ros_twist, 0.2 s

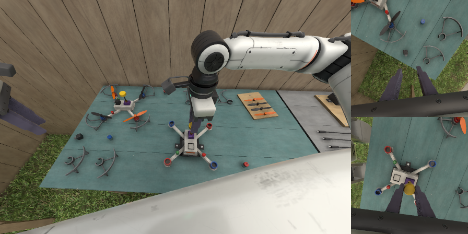R 353 -134 148, 0 -1 -100, 99 -15 0, 30. L 467 403 162, 0 0 -100, -92 -39 0, 42. Base. Camera 141 -17 514, 58 -14 -80, -23 -97 0

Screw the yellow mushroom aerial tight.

right_twist: {linear: {x: 0.000, y: 0.000, z: 0.000}, angular: {x: -0.01, y: 0.00, z: -2.06}}
right_gripper: {position: 0.026}
left_twist: {linear: {x: 0.000, y: 0.000, z: 0.000}, angular: {x: 0.00, y: 0.00, z: 0.00}}
left_gripper: {position: 0.042}
cmd_vel: {linear: {x: 0.000, y: 0.000}, angular: {z: 0.00}}
